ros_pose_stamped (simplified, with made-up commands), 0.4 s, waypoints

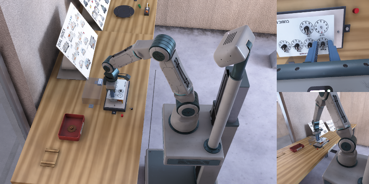R 451 -138 81, -1 0 -100, 7 100 0, 23. Base. Camera 309 1080 1489, 0 -66 -75, -100 -2 2
pose: {position: {x: 0.4511, y: -0.1382, z: 0.0808}, orientation: {x: -0.036, y: -0.999, z: 0.001, w: 0.004}}
gripper: {position: 0.0229}
base: {forward: 0.0000, left: 0.0000, turn_left: 0.000}

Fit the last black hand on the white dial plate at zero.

pose: {position: {x: 0.4320, y: -0.1298, z: 0.1035}, orientation: {x: -0.036, y: -0.999, z: 0.000, w: 0.004}}
